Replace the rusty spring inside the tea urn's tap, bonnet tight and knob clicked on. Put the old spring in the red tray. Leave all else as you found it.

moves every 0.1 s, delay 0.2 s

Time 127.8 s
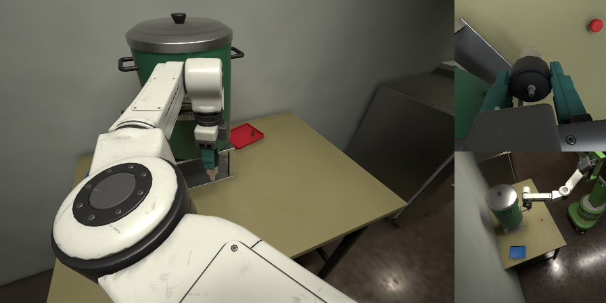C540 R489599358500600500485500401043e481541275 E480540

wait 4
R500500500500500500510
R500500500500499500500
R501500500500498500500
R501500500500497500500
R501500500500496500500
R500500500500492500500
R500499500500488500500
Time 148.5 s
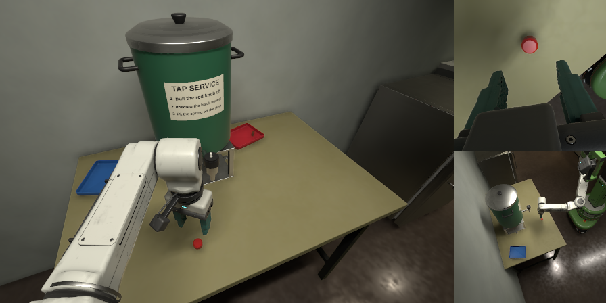C540 R479629322500600500596500472056e472568240 E480540

R500519499
R500509500
hold
hold
hold
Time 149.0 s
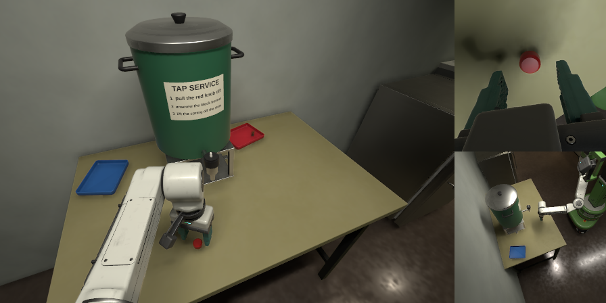C540 R479640322500600500597500475056e474573240 E480540

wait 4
R500507500500499500490
R500515500
R500519500
R500518500
R500516500
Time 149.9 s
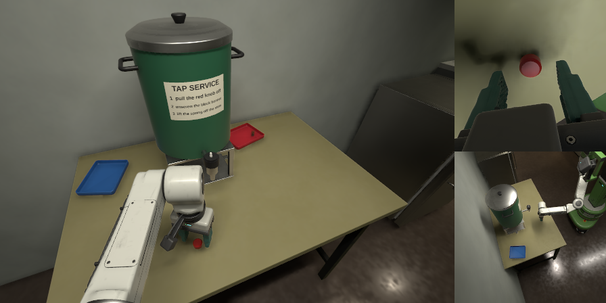C540 R479644322500600500597500476054e475575241 E480540

R501512500
R501507500
hold
hold
hold
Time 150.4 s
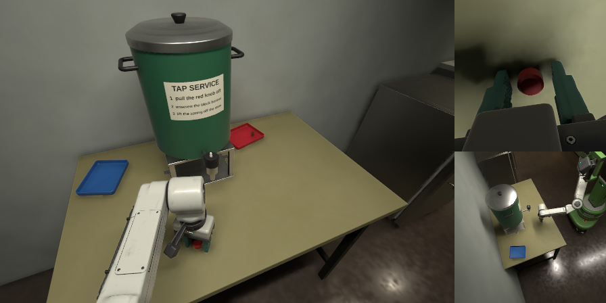C540 R479650323500600500597500476046e477578241 E480540

R500499500500500500470
hold
hold
hold
hold
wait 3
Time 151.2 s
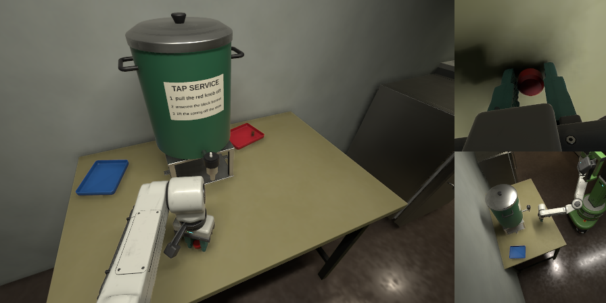C540 R479650323500600500597500476026e477578241 E480540

R500493499
R500482499
R500469500e491484498
R500458501e489479499
R499451500e489477499
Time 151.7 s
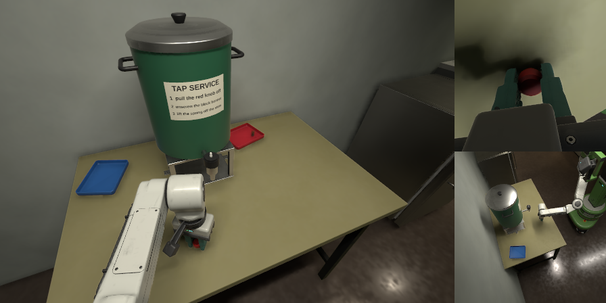C540 R479645322500600500597500476025e474575240 E480540

R500448500500500500500e490476500
R501447500e491475502
R501447501e492475505
R501448504e493473508
R502449508e495472512
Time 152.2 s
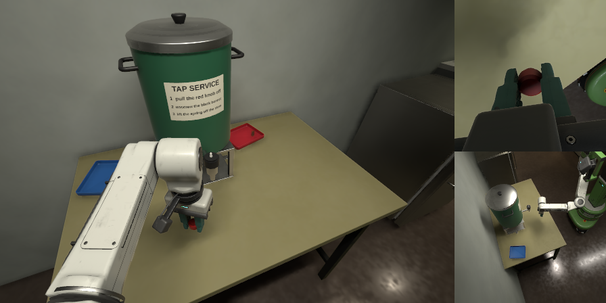C540 R479618323500600500597500476025e469562241 E480540

R504450513e498473518
R506454519e500468523
R508461526e504470529
R509471532e509477534
R511483538e513483535
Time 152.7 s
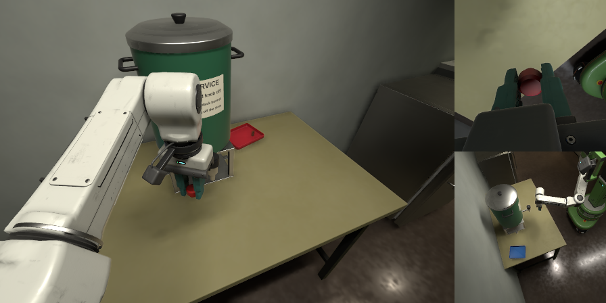C540 R481591330500600500597500476025e468546251 E480540

R512492542e517483539
R513499541e519487537
R511502537
R507506528
R505511517
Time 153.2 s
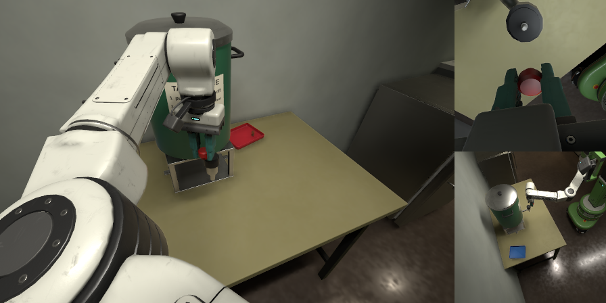C540 R487585351500600499597500476025e478537272 E480540

R502511508
R501505503
hold
hold
hold
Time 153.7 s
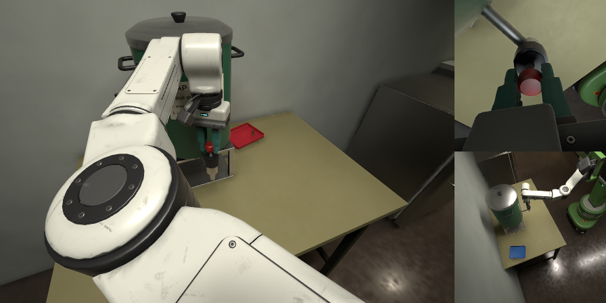C540 R489588358500600500597500476025e481539276 E480540

R500501500
R500503500
R500504500
R500504500
R500505500
R500505500
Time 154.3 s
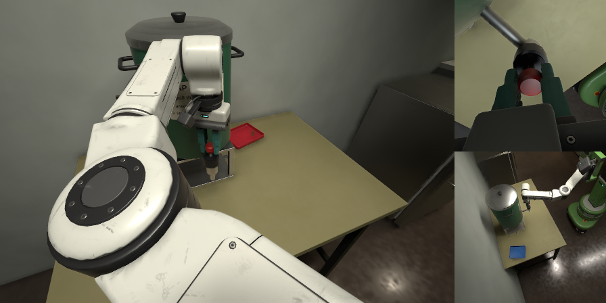C540 R489590358500600500597500476025e481540276 E480540

R500505499
R500504499
R500504500
R500507500
R500509500
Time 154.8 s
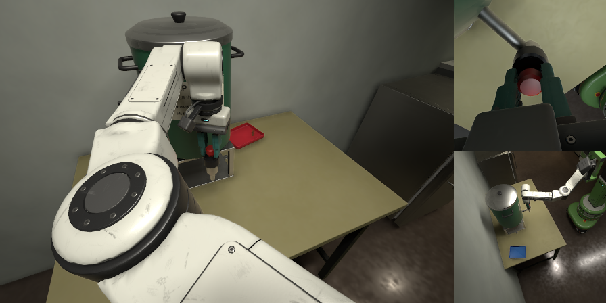C540 R489592358500600500597500476025e481541276 E480540

R500511499
R500512500
R500514500
R500516499
R500519499
